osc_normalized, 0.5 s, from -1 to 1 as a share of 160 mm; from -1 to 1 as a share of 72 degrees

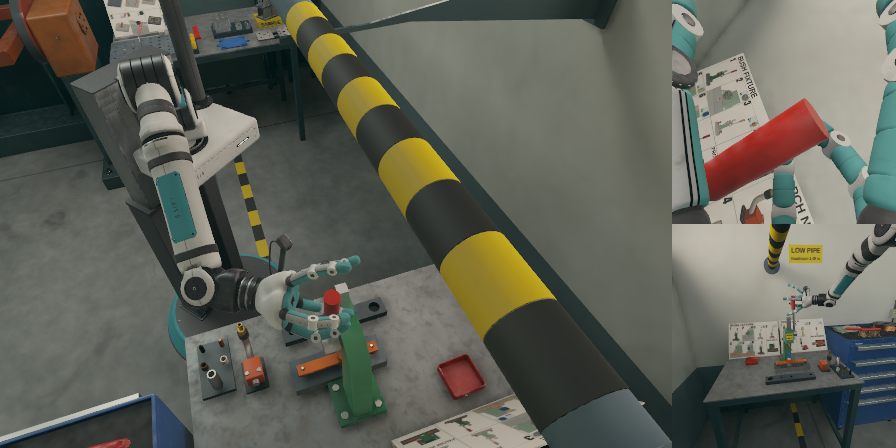R 795 -289 452, 94 35 0, 34 -93 -15, 80, tips 0 -94 145, 92 -29 144, 14 20 147, -15 20 147, -91 -30 144. Base. Camera 997 -602 1065, -38 56 -73, 84 53 -3

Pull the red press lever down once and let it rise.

[-0.204, 0.246, 0.018, -0.110, -0.022, 0.003, 0.00, 0.000, 0.000, 0.000, 0.000, 0.000, 0.000, 0.000, 0.000, 0.000, 0.000, 0.000, 0.000, 0.000, 0.000, 0.000, 0.000, 0.000, 0.000]
